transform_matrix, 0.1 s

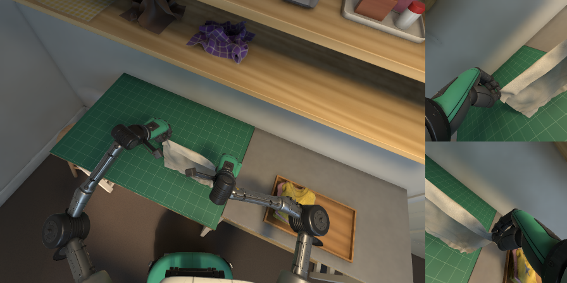R 498 -64 275, 14 -5 -99, 93 -33 15, 0, tips 15 46 121, 20 58 125, 4 55 124, -13 52 122, -27 54 109. L 613 164 273, 12 -9 -99, -83 54 -15, 0, tips 17 -46 122, 22 -57 125, 5 -53 124, -13 -50 121, -27 -52 110. Base. Camera 209 53 1007, 48 -9 -87, 2 -99 12
right matrix: 0.329 0.933 0.142 0.498 0.944 -0.326 -0.047 -0.064 0.003 0.149 -0.989 0.275; gripper: 0.000; thumb: 0.015 0.046 0.121; index: 0.020 0.058 0.125; middle: 0.004 0.055 0.124; ring: -0.013 0.052 0.122; little: -0.027 0.054 0.109
left matrix: -0.546 -0.829 0.119 0.613 -0.838 0.539 -0.091 0.164 0.011 -0.149 -0.989 0.273; gripper: 0.000; thumb: 0.017 -0.046 0.122; index: 0.022 -0.057 0.125; middle: 0.005 -0.053 0.124; ring: -0.013 -0.050 0.121; little: -0.027 -0.052 0.110
base: 0.000 0.000 0.000

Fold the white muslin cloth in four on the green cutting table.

right matrix: 0.382 0.914 0.134 0.481 0.924 -0.379 -0.047 -0.054 0.008 0.141 -0.990 0.279; thumb: 0.018 0.061 0.114; index: 0.020 0.045 0.120; middle: 0.005 0.051 0.123
left matrix: -0.606 -0.787 0.113 0.610 -0.795 0.598 -0.100 0.166 0.011 -0.151 -0.989 0.279; thumb: 0.018 -0.063 0.114; index: 0.021 -0.044 0.120; middle: 0.004 -0.048 0.122
